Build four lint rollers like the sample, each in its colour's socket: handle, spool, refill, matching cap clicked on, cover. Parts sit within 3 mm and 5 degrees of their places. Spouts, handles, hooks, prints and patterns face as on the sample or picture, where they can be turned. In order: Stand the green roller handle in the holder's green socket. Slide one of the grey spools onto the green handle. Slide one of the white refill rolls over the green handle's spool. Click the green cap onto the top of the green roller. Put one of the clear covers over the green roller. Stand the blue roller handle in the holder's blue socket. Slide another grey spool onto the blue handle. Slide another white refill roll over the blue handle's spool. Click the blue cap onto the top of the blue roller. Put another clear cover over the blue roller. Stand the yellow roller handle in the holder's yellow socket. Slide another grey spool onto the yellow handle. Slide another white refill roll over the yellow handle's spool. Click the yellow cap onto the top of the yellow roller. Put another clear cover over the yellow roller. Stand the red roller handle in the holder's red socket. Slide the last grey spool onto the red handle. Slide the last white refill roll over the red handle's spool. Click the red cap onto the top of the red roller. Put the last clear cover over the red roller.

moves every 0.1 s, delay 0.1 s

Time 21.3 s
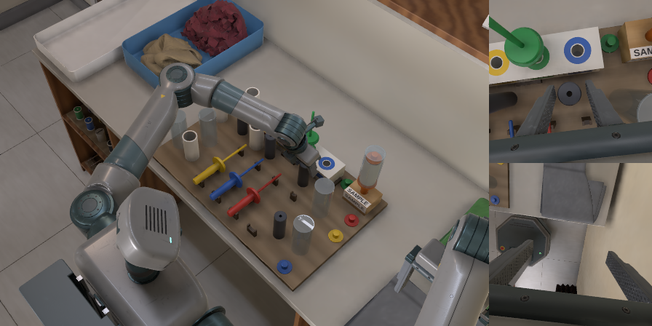C552 R587747352499600500568500427128e544712287 L548842507525594523568500427053e454773527

hold
L499499500500500500478
hold
hold
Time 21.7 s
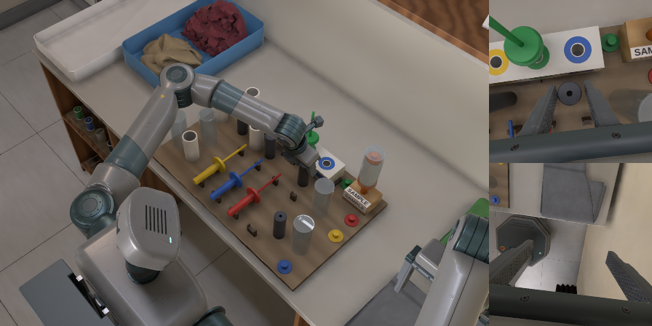C552 R587747352499600500568500427128e544712287 L548842507525594523568500427033e454774527

hold
L499495500
L499489500
L499477500
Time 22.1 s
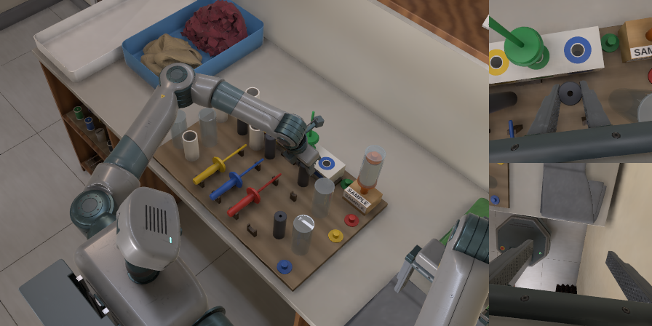C552 R587747352499600500568500427128e544712287 L548841507525594523568500427034e454773527

L498463500
L498450500
L498441500
L499438500e499466492
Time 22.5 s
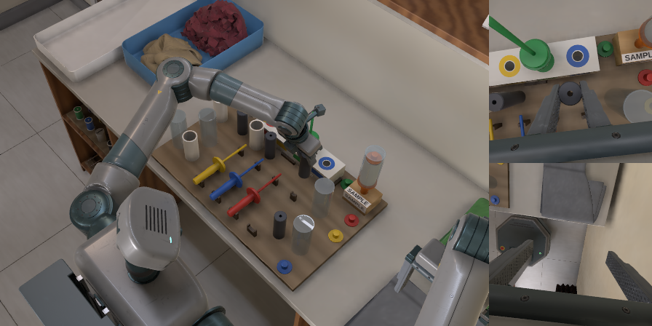C552 R587747352499600500568500427128e544712287 L548828507525594523568500427034e453767527

L499436501e499465490
L499436503e500466489
L500437506
L501438513
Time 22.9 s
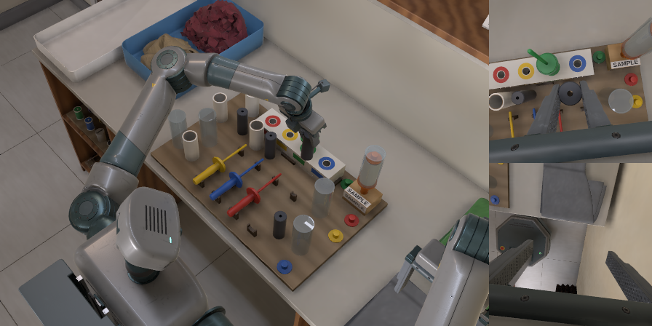C552 R587747352499600500568500427128e544712286 L548805507525594523568500427034e453755523

L502441520
L504448530
L506458540
L507471544
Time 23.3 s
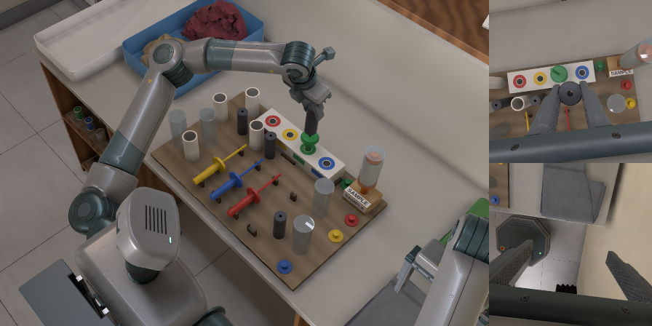C552 R587747352500600500568500427128e544712286 L550785515525594523568500427034e453746519

L506481541
L504492530
L502502517
L500506507
